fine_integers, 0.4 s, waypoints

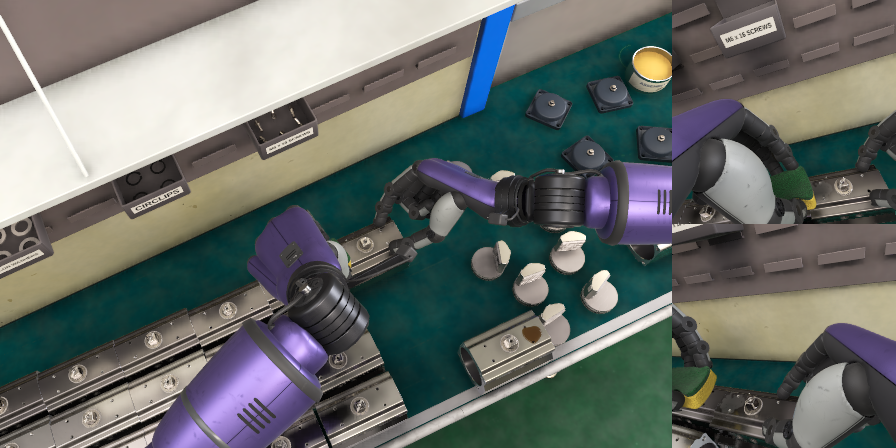R 854 -133 117, 5 71 -70, 100 -7 -1, 19, tips 28 50 217, 27 115 219, 11 77 116, -18 73 103, -38 71 94. L 846 16 191, 8 -28 -96, -98 -19 -3, 44, tips 26 -43 218, 42 -113 220, 11 -114 220, -17 -71 113, -37 -69 102. Camera 420 196 1322, 38 -18 -91, -50 -87 -3
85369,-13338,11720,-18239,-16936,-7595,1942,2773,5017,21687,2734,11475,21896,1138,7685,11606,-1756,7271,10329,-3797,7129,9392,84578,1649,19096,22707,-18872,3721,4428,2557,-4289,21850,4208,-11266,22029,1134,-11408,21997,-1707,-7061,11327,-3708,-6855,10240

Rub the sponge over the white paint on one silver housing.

85167,-13244,10903,-18355,-16796,-7380,1691,2689,5107,21667,2689,11293,21794,1130,7690,11600,-1799,7281,10305,-3694,7057,9463,86767,382,18096,21423,-20607,3133,2938,2597,-4956,21745,4084,-10955,21948,1116,-11061,21887,-1713,-7057,11340,-3653,-6862,10243
